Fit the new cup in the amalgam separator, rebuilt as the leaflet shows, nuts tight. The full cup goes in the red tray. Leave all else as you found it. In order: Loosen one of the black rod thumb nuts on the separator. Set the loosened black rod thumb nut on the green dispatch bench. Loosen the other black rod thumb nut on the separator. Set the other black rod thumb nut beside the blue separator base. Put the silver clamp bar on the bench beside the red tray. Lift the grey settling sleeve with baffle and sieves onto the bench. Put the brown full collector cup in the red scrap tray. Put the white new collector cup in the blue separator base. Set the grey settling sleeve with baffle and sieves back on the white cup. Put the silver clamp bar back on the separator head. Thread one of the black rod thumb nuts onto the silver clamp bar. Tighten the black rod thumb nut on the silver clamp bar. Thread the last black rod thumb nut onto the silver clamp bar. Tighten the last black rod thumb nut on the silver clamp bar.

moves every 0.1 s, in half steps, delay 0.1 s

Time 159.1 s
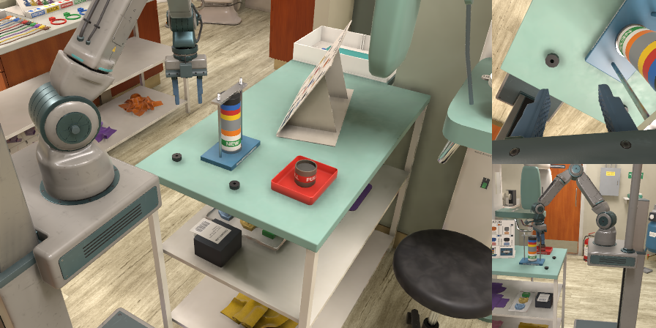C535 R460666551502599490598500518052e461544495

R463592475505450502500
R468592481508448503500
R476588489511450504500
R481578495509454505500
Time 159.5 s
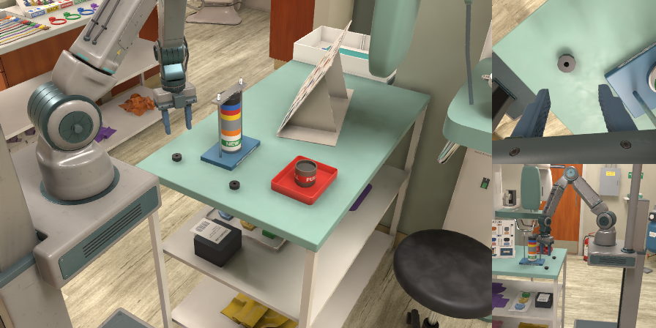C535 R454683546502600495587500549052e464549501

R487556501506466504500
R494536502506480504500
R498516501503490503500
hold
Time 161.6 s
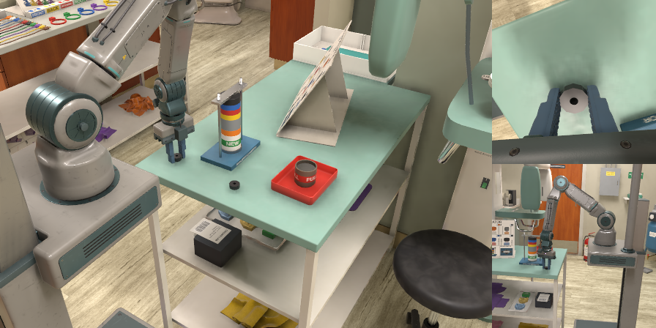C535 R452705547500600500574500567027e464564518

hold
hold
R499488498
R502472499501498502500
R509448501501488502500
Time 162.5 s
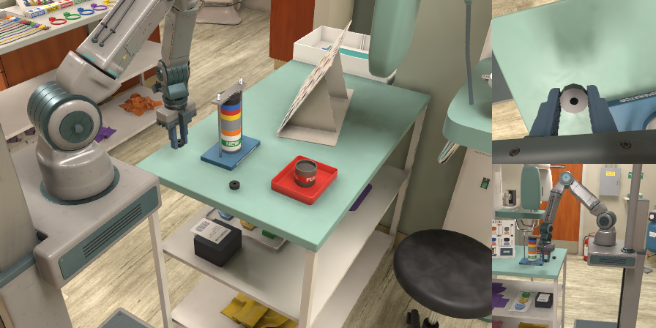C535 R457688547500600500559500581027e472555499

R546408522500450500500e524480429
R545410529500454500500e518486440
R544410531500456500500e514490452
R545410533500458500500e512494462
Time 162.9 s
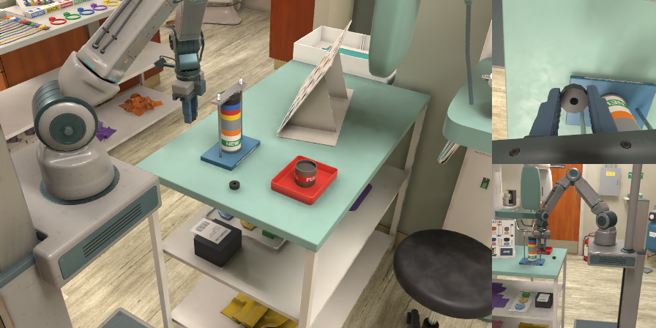C535 R466669552500600500527500596027e477551486

R548412536500458500500e512500471
R555420537500456500500e518510481
R564426538500454500500e522518491
R573436538500452500500e528528499
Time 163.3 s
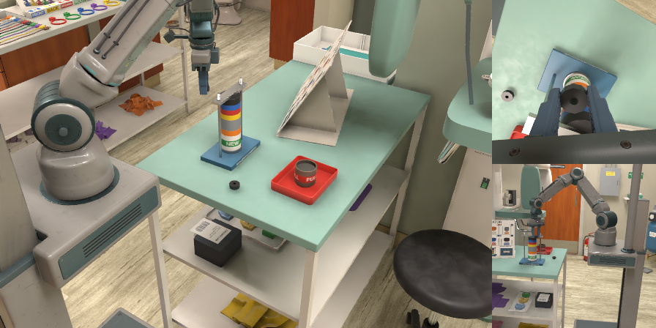C535 R477650560500600500495500600027e480552481

R577446539500450500500
R580458535499454498500
R574470529499458498500
R554482520500468500500
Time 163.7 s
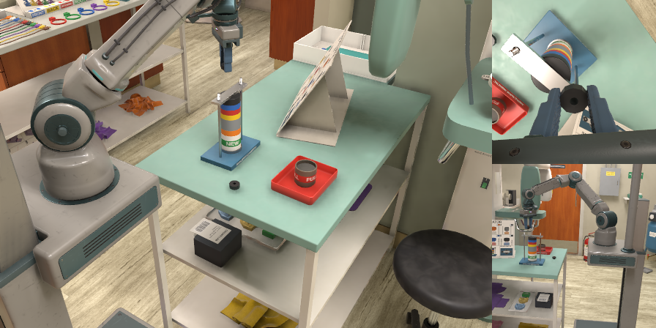C535 R493639568500600500461500592027e486560483

R534492514500480500500
R516496506
hold
hold
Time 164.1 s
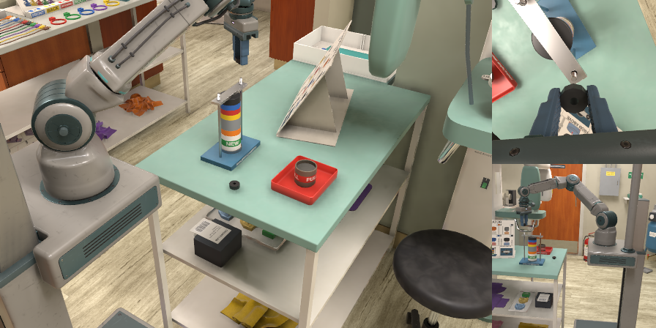C535 R499638570499600500450500586027e487562485

hold
R502502499500494500500
R500506500500486500500
R500510500500474500500
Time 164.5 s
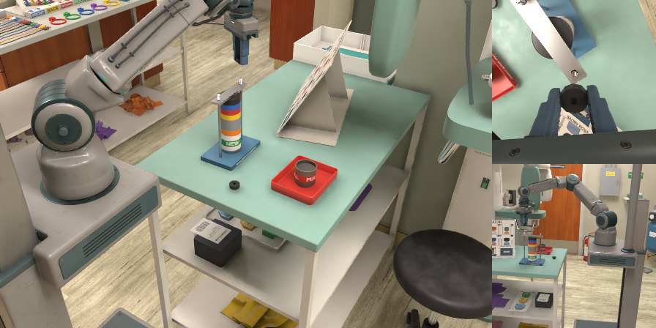C535 R499638570500600500447500585027e487563485

R500514500500464500500
R500518500500456500500
R500520500502454499500e517522495
R500524500502456499500e518526497
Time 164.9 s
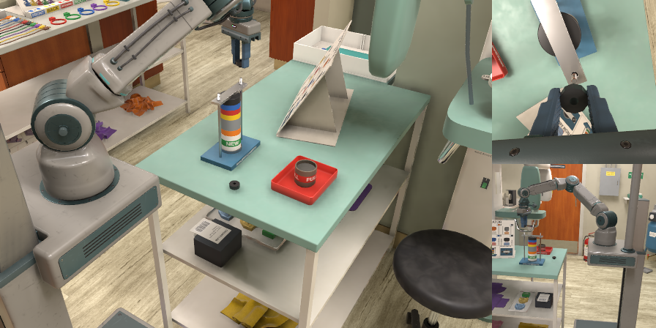C535 R499641570500600500426500567027e490566484

R500528500500462500500
R500526500500478500500
R500520500500492500500
R500510500
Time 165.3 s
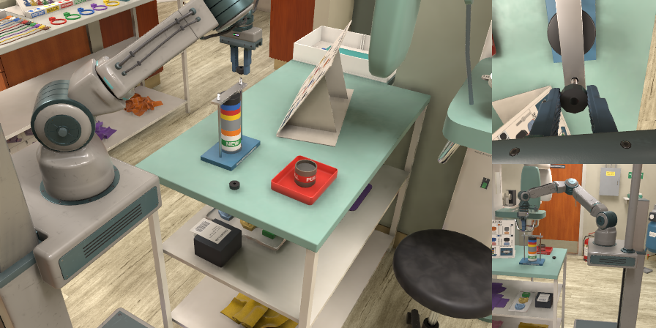C535 R499647570500600500413500549027e492570484

R500504500
hold
hold
hold
R500502500
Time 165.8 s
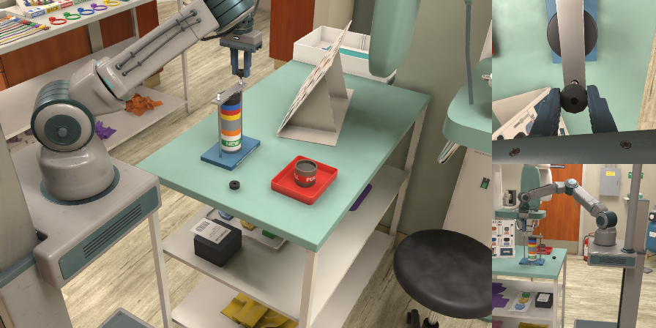C535 R499648570500600500413500549027e493570484

R500506500
R500510500
R500512500
R498512501
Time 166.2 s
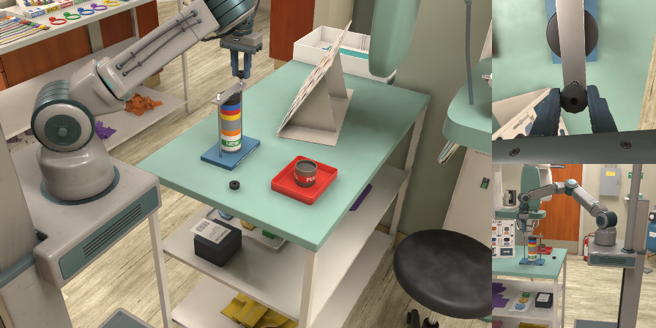C535 R499649570500600500413500549027e493571484

R500512500
R500512500
R500510500
R500510500
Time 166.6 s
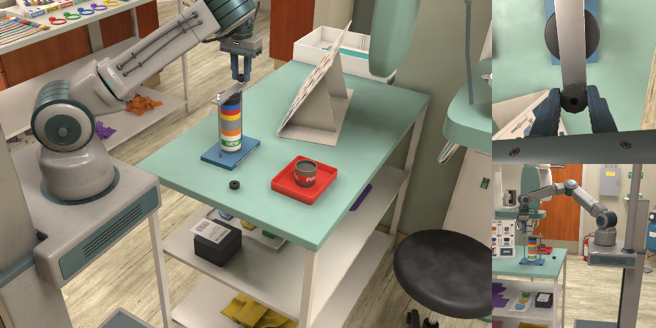C535 R499652570500600500413500549027e493572485

R500508500
hold
R500500500
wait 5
R500500500500548500500
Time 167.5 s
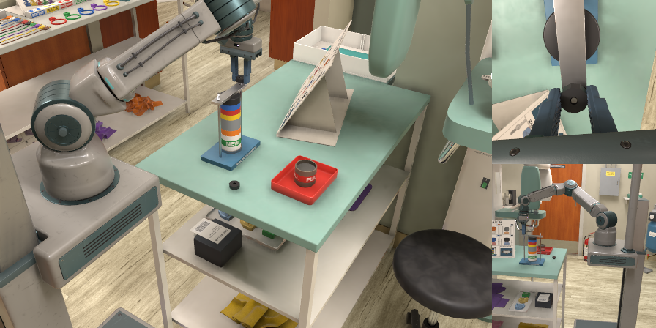C535 R499653570500600500413500549027e493572485

R500500500500594500500
R500500500500614500500
R500500500500614500500e477472512
R500500500500614500500
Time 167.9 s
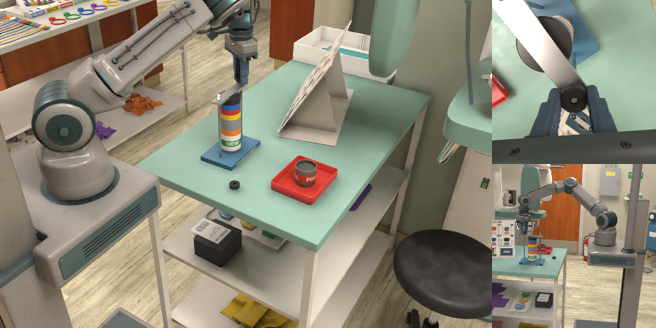C535 R499653570500600500470500595027e489566487

R500500500500614500500
R500500500500616500500e473474514
R500500500500616500500
R500500500500614500500
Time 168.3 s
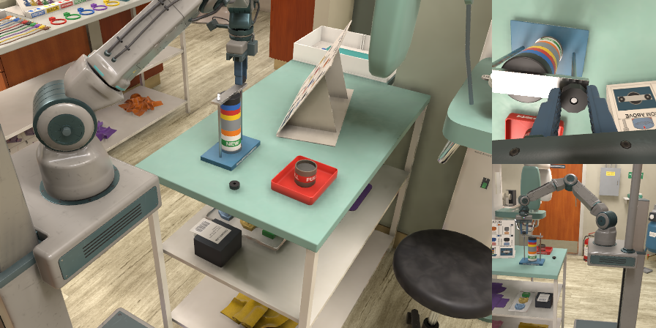C535 R499653570500600500542500591027e485562490

R500502500500614500500e474478516
R500502500500616500500
R500502500500616500500
R500502500500614500500
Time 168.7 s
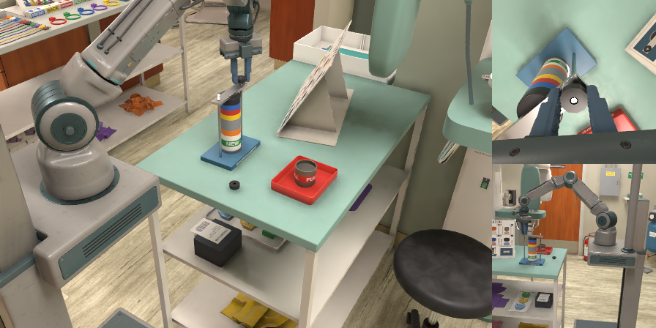C535 R499653570500600500598500518027e477556494

R500502500500614500500e472486516
R500502500500616500500
R500502500500616500500
R500502500500614500500
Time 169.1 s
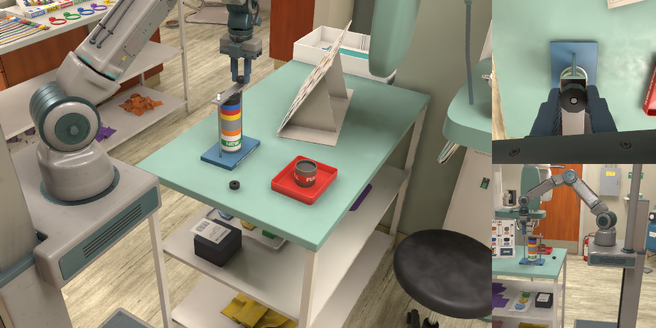C535 R499653570500600500579500439027e470553498

R500502500500614500500
R500502500500616500500e475490517
R500502500502616499500
R499502498502614499500
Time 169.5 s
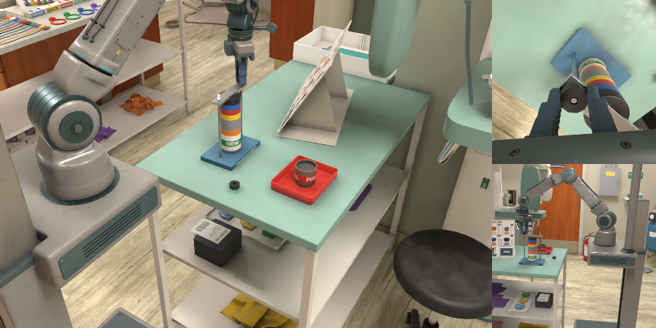C535 R499653570500600500506500400027e464550502

R499502498500614500500
R499502498500616500500
R499502498500616500500e475496517
R499502498500614500500
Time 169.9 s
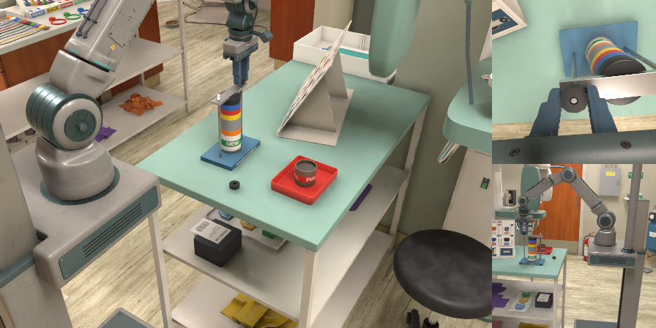C535 R499653570500600500429500429027e458549507

R499504498499606498500
R499502498499568498500
R500502500500526500500
hold
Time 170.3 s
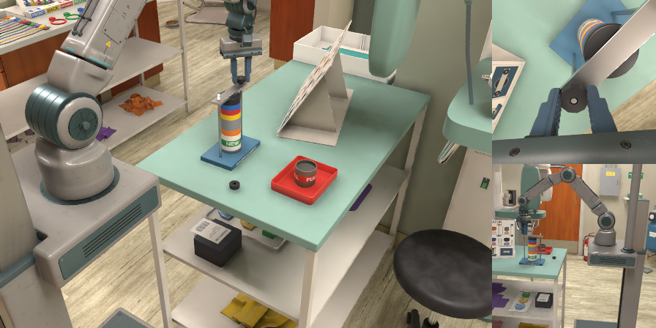C535 R499653570500600500404500473027e455549509

hold
R499502498500452500511
R497502499500406500500
R499502498500384500500e531504476
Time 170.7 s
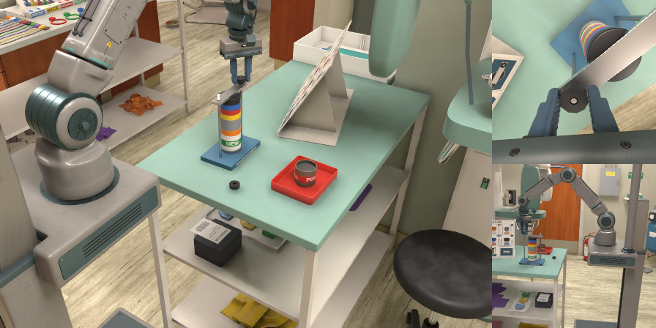C535 R499653570500600500417500444038e457549508

R500500500500382500500
R503500501500382500500
R501500502500384500500
R500500500500384500500e532506478
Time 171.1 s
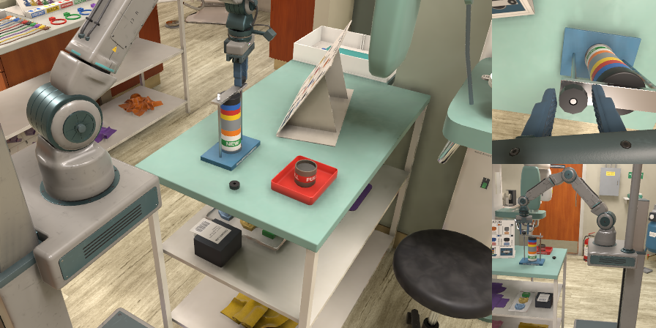C535 R499653570500600500489500401038e463550503

R499498498500384500500
R500498500500384500500
R498500501500384500500
R500500500500384500500e533514479
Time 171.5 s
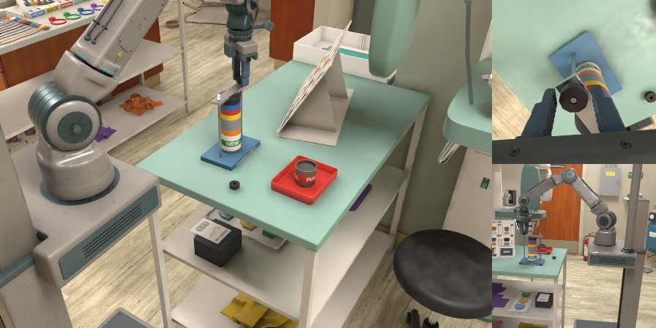C535 R499653570500600500568500427038e469552499

R502500499500384500500
R502500499500384500500
R498500501499384498500e531518480
R498500501499384498500
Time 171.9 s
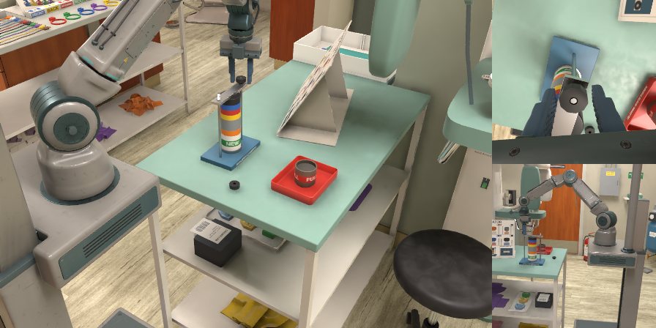C535 R499653570500600500600500503038e476555495

R500500500500384500500
R502500499498384501500
R500500500500384500500
R500500500500384500500e531526482
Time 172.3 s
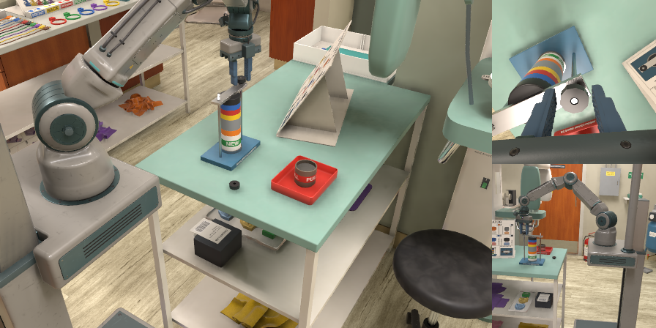C535 R499653570500600500563500577038e482560491

R500500500500384500500
R500500500500384500500
R500500500500384500500e528528484
R500500500499384498500
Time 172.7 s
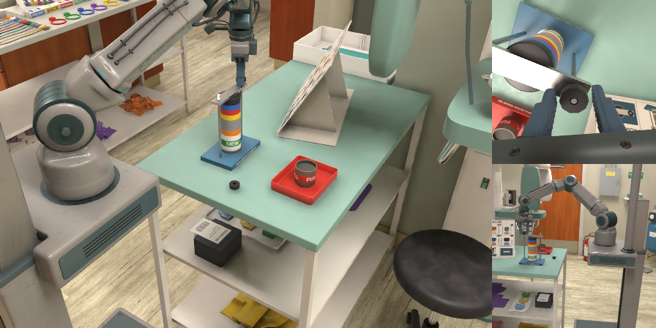C535 R499653570500600500483500599038e488565488

R500502500499382498500
R500500500500382500500e525532487
R500500500500392500480
R501500497500432500500
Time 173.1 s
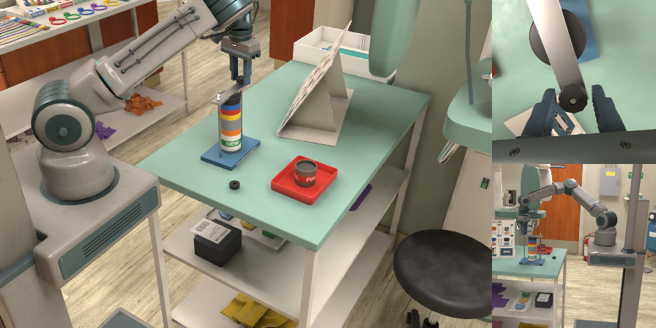C535 R499653570500600500415500553029e493571485

R500500500500474500500
hold
R500500500500508500500
R500500500500550500500
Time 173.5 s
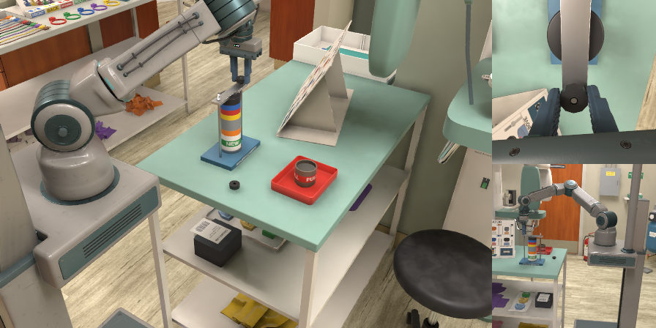C535 R499653570500600500411500545028e493572485

R500500500500592500500e484480509
R500502500500614500500
R500502500500618500500
R500502500500620500500
